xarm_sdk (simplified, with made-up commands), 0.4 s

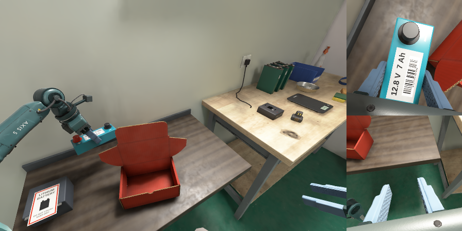R 361 -308 230, 53 53 -66, 71 -70 0, 45. L 488 405 198, 22 -27 -94, -60 -80 9, 58. Base. Head 10 36. Camera 117 15 615, 80 14 -59, 17 -99 0
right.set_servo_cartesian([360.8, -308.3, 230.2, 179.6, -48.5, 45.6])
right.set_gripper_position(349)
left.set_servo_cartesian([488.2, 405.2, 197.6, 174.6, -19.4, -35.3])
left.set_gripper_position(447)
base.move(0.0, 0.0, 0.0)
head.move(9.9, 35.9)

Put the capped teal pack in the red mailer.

right.set_servo_cartesian([360.3, -308.5, 230.4, 179.5, -48.5, 45.7])
left.set_servo_cartesian([407.4, 395.0, 263.7, 171.2, -19.5, -41.0])
left.set_gripper_position(370)
base.move(-0.1, 0.0, 0.0)
